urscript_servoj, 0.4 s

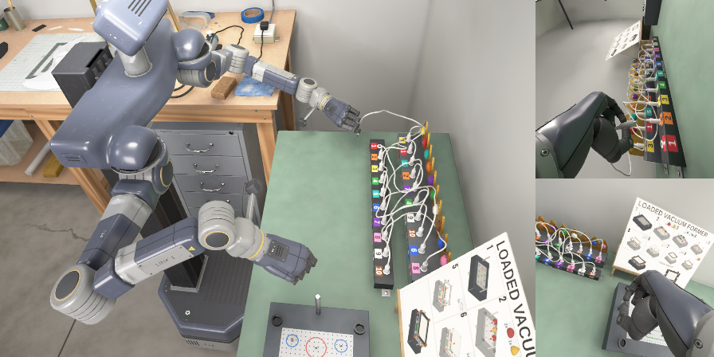R joints 91 87 -69 109 88 -72 34, 442 -351 258, 5 26 -97, 98 -17 0, 0, tips 18 36 106, 18 57 108, 6 44 75, -10 40 66, -22 39 60. L joints 77 62 -104 89 -16 19 25, 586 238 116, 86 -8 -50, -16 89 -42, 1, tips 18 -34 107, 19 -54 108, 6 -45 62, -10 -43 56, -22 -42 51. Torso joints 552. Base. Camera 536 -780 1032, -19 64 -74, 98 16 -11
servoj([1.5830, 1.5162, -1.2036, 1.9105, 1.5284, -1.2523, 0.5914]) # right
rq_move(255) # right
set_thumb([0.018, 0.036, 0.106]) # right
set_index([0.018, 0.057, 0.108]) # right
set_middle([0.006, 0.044, 0.075]) # right
set_ring([-0.010, 0.040, 0.066]) # right
set_little([-0.022, 0.039, 0.060]) # right
servoj([1.3416, 1.0896, -1.8101, 1.5601, -0.2824, 0.3258, 0.4320]) # left
rq_move(252) # left
set_thumb([0.018, -0.034, 0.107]) # left
set_index([0.019, -0.054, 0.108]) # left
set_middle([0.006, -0.045, 0.062]) # left
set_ring([-0.010, -0.043, 0.056]) # left
set_little([-0.022, -0.042, 0.051]) # left
set_torso([0.552])
set_base([0.000, 0.000, 0.0000])

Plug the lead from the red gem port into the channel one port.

servoj([1.5855, 1.5162, -1.2019, 1.9127, 1.5296, -1.2529, 0.5911]) # right
set_middle([0.007, 0.043, 0.074]) # right
set_ring([-0.010, 0.040, 0.065]) # right
set_little([-0.021, 0.039, 0.060]) # right
servoj([1.0620, 1.2050, -1.8465, 1.3874, -0.3634, 0.0712, 0.3770]) # left
rq_move(254) # left
set_thumb([0.019, -0.047, 0.100]) # left
set_index([0.022, -0.043, 0.102]) # left
set_middle([0.006, -0.045, 0.063]) # left
set_ring([-0.010, -0.044, 0.056]) # left
set_little([-0.021, -0.042, 0.051]) # left
set_base([0.000, 0.000, 0.0001])
